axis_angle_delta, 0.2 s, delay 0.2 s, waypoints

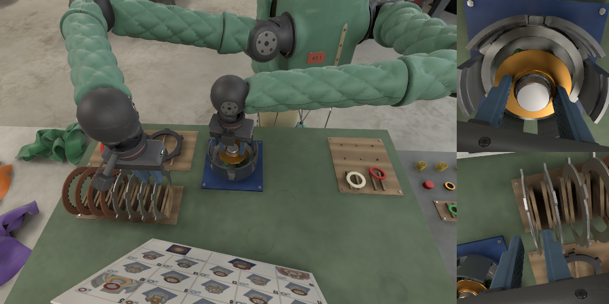R 544 -675 168, 0 0 -100, -31 -95 0, 22. L 458 -457 84, 0 0 -100, 47 88 0, 48. Camera 839 -536 629, -56 10 -82, 24 97 -5

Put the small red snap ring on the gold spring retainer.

right position: 0.1 0.1 0.0; rotation: 0.99 0.06 0.09 0.4
left position: 0.0 0.1 0.6; rotation: 0.20 0.05 -0.98 0.6; gripper: 6.0
